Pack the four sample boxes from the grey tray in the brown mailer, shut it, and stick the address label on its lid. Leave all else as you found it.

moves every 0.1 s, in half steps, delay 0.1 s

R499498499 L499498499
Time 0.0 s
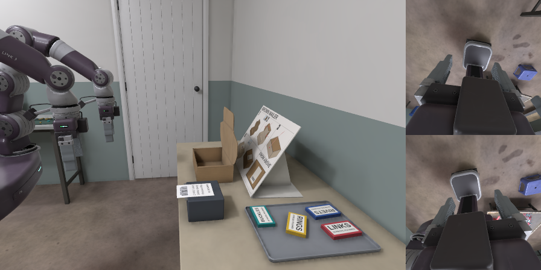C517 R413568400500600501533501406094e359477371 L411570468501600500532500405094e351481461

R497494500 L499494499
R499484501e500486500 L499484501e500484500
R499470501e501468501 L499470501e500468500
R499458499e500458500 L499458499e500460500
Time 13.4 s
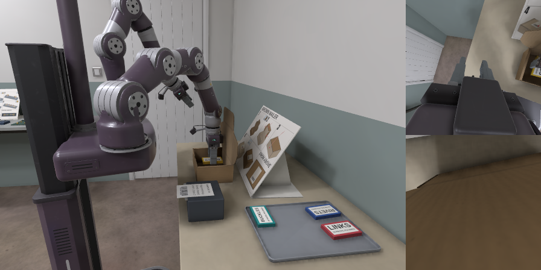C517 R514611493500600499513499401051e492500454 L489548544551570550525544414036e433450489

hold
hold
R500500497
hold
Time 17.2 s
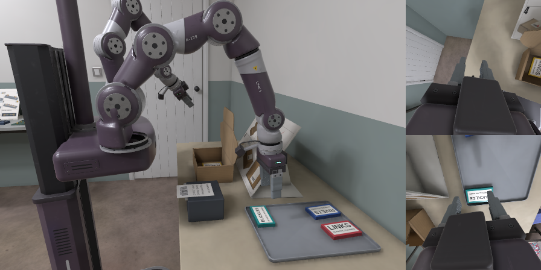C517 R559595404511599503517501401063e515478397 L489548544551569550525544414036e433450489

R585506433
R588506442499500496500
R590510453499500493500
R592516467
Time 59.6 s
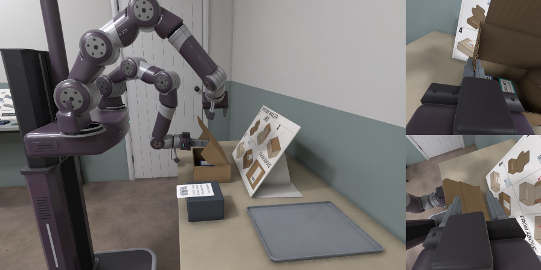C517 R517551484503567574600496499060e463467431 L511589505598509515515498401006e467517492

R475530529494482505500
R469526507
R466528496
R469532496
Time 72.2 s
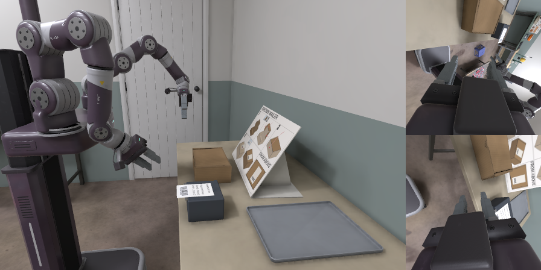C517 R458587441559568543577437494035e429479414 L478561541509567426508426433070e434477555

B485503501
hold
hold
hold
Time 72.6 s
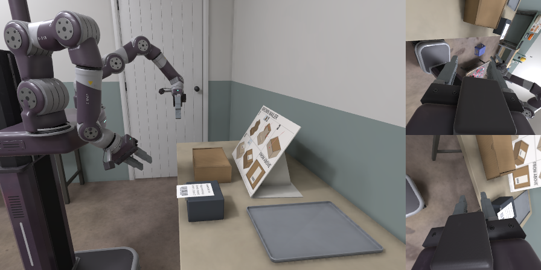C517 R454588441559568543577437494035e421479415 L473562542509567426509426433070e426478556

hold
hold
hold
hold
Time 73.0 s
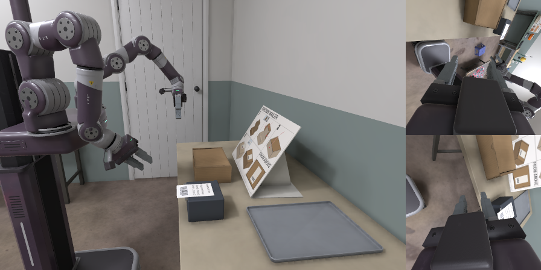C517 R453588441559568543577437494035e421479415 L473561542509567426508426433070e425478556

R538502471496504490500
R572502442493508477500
R575502434491510473500
R565504435491510473500
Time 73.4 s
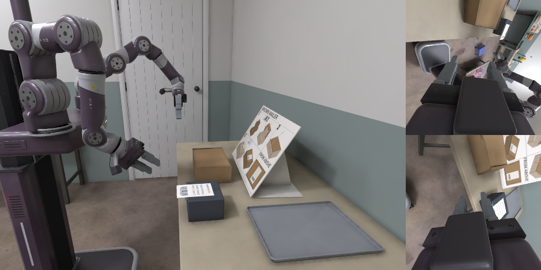C517 R464588434567563539570429494035e422482412 L473562542509567426508426433070e426478556

R547504441490512471500
R525506450487512468500
R509506457489512467500e507556475 Le501502501
R500506459489514467500e513562469 Le501502501
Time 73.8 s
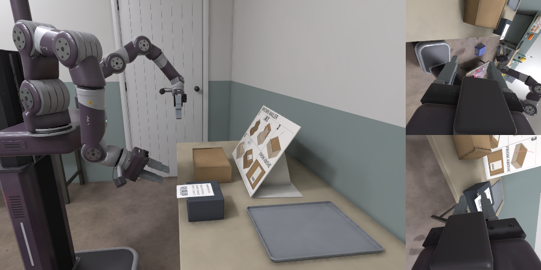C517 R473590422583548529552414495035e424491406 L473562542509567426508426433070e426478556

R496508460489514467500e511568468 Le501502501
R496508460489512467500e509572468 Le500500500
R495506462489512467500e507574466 Le500500500
R495504464490512468500e504570472 Le500500500
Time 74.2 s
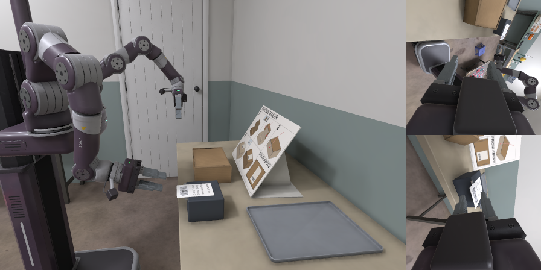C517 R473592413594528517529404499035e426506398 L473562542509567426508426433070e426478556

R495502477494508481500e504546483
R496500493499504493500e503516494
Re501504501
hold
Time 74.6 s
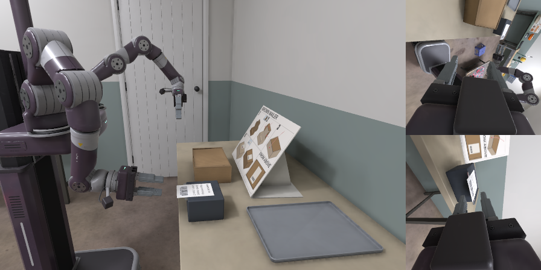C517 R473593409598517512517401502035e426515394 L473562542509567426509426433070e425478556

hold
hold
R520508498
R543518499499498501500
R548518502
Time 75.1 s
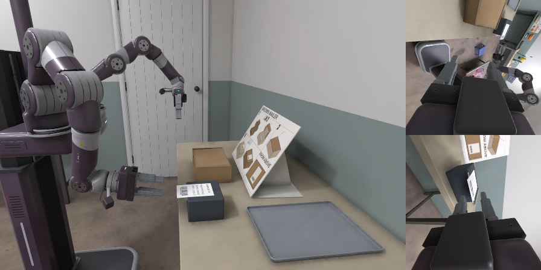C517 R474593409598517512517401502035e428516395 L473561542509567426508426433070e425478556

R544512503
R540508502
R534504502
R521502502
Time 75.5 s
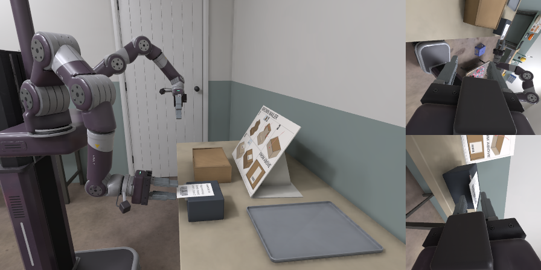C517 R485597410598517513517402502035e433518399 L473562542509567426508426433070e425478555

R510500502
hold
hold
hold
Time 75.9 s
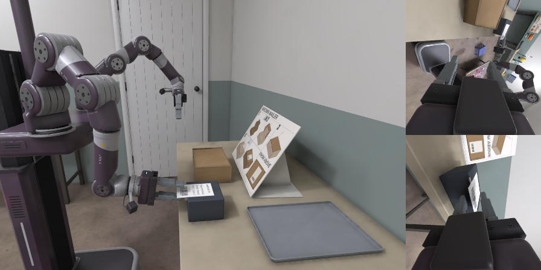C517 R488597410598518513518402502035e435518401 L473562542509567426508426433070e425478555

R499498499500500500466
hold
hold
R497500500
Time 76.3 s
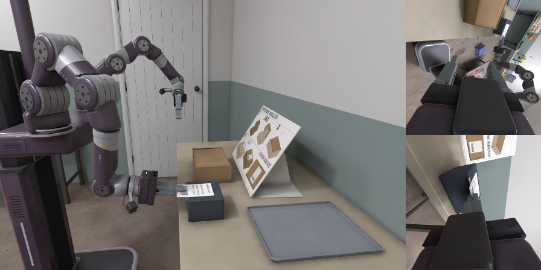C517 R488596410598517513517401502000e435518401 L473561542509567426508426433070e425478555

R497500500
R500488500
R501478501
R504470502
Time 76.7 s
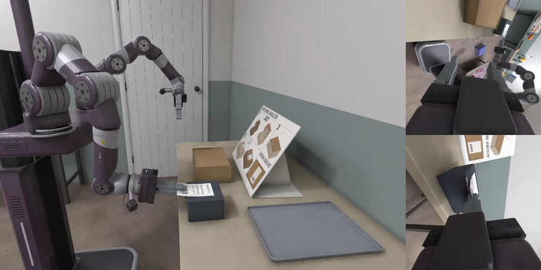C517 R489595410598518513518402502000e434517401 L474562542509567426509426433070e425478556

R504468502
R506466500
R503462500
R499456501
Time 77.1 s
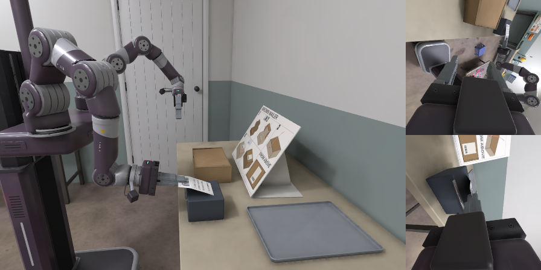C517 R490588411598518512518402502000e434510402 L473562542509567426508426433070e425478556

R498456510
R502460526
R508470547499500501500
R514486571498500504500
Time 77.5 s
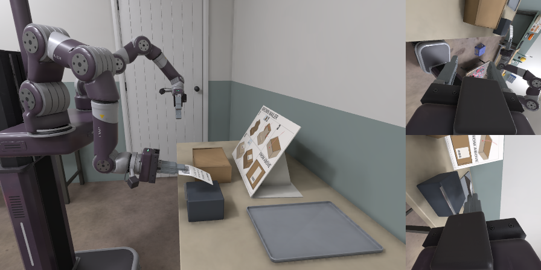C517 R490579415598519512518402503000e432500406 L473561542509567426508426433070e425478556

R520496587500502506500
R521500594501502507500
R520500596501502507500
R520502596500502506500
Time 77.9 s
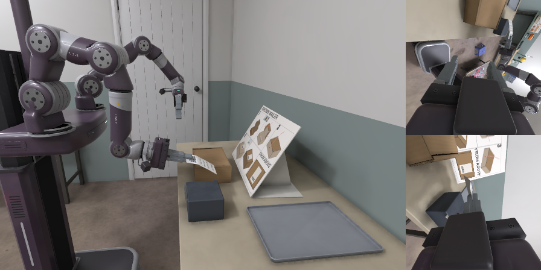C517 R495578434597523511523403503000e435496425 L473562542509567426509426433070e425478555

R521502597498500507500
R520502596500500508500
R520502596500502508500
R521502594500502508500
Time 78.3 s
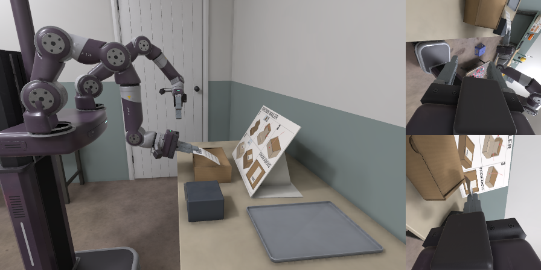C517 R500579456595528509528404503000e433495443 L473562542509567426508426433070e425478555

R521500594500500508500
R520500596498500507500
R515500573500500506500
R504500531
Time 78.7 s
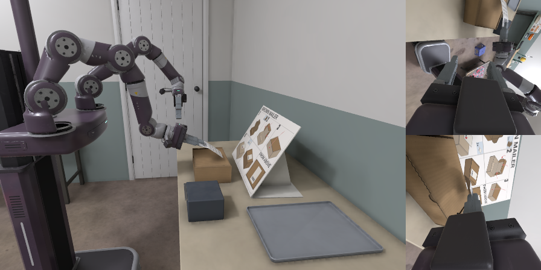C517 R505580478594534507533406504000e431495457 L473562542509567426508426433070e425478555

hold
R499496496
hold
R502502490
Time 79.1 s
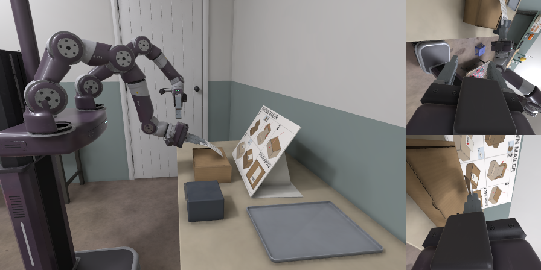C517 R505580480594535508534406503000e430496459 L473561542509567426508426433070e425478555

R510510478501498499500
R508516476
R501522486
R495524494
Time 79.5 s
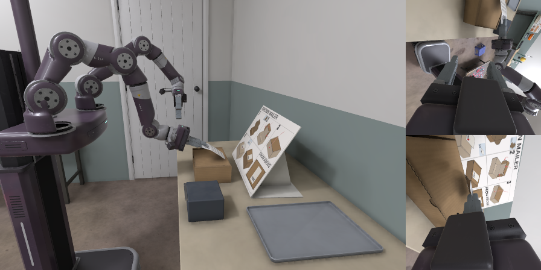C517 R507583476594534509534406503000e433498457 L473562542509567426509426433070e425478555

R490526498
R490524498
R489524497
R489524497
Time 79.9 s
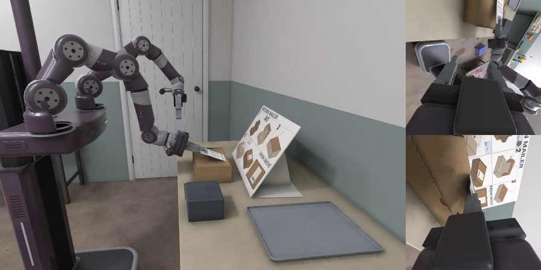C517 R505589476594534509534406503000e434503459 L473562542509567426508426433070e425478555

R490522498
R492516497
hold
R497500497500500500514
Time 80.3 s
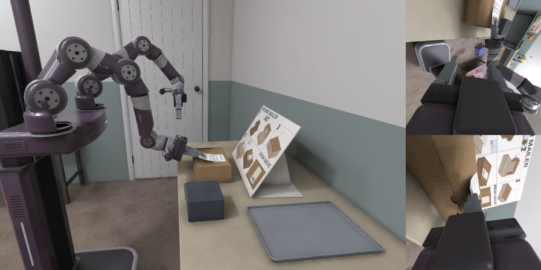C517 R504594476594534509534406503000e434507460 L473562542509567426508426433070e425478555

R499496499
R499494499
hold
R490496498
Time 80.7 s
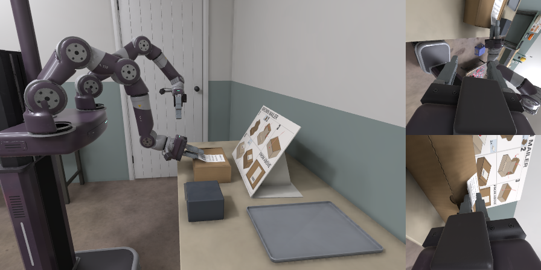C517 R504593476594534509534406503014e434507460 L473562542509567426508426433070e425478555

R476496497
R466498496
R465496494
R472498493
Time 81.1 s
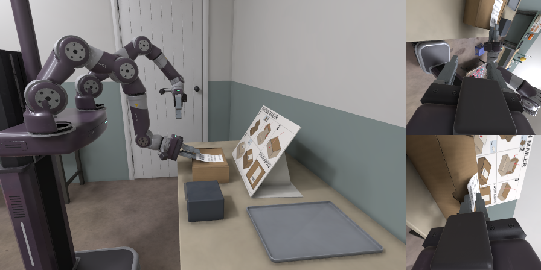C517 R498593475594534509534406503014e432506461 L473562542509567426508426433070e425478555

R487498498
hold
hold
hold
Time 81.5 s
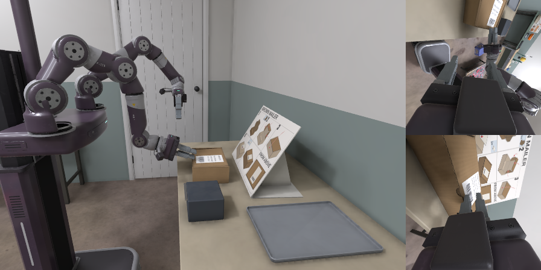C517 R496593475594534509534406503014e431505461 L473562542509567426508426433070e425478555

R508494500499502514486
R518492502499502525500
R522494504497504530500
R521500502497504530500
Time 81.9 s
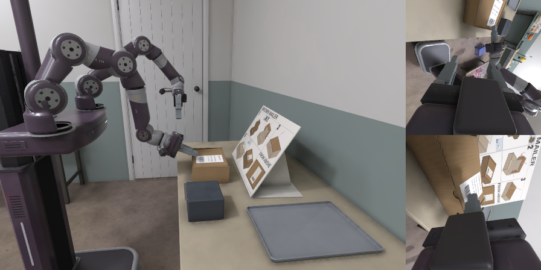C517 R499592476589545507545411504000e431500460 L473562542509567426508426433070e425478555

R520508501499504531500
R516516499500502530500
R507518499499500517500
R501518499500500506500
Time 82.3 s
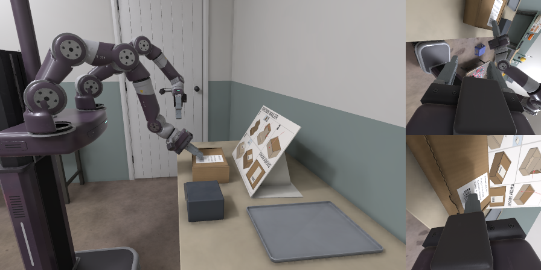C517 R503595477577563505563423503000e434495458 L473562542509567426508426433070e425478555

R499512499
R499506499
R501496499
R510488499
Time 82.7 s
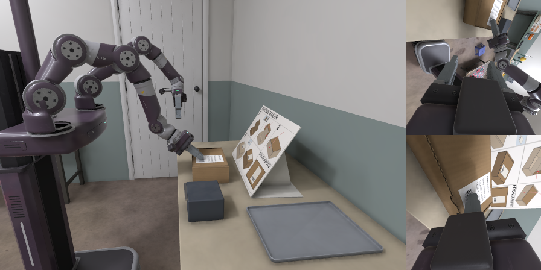C517 R503596476577564504564423503000e435496458 L473562542509567426508426433070e425478556

R537486499
R557492500
R540504499
R511514498
